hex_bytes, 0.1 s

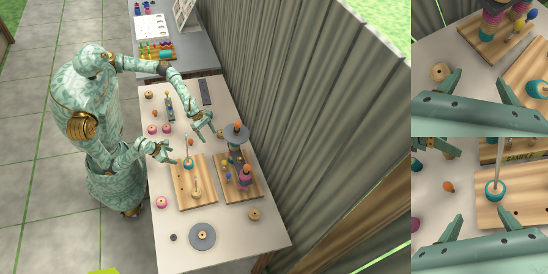R -174 1223 836, 60 77 23, 36 0 -93, 78. L 19 1214 965, 49 77 -42, -65 0 -76, 78. Base. Camera 1309, 0 79 62, 100 0 0

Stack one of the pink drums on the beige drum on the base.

8236DC80E8008008004B08246E08178547F378B498800800800
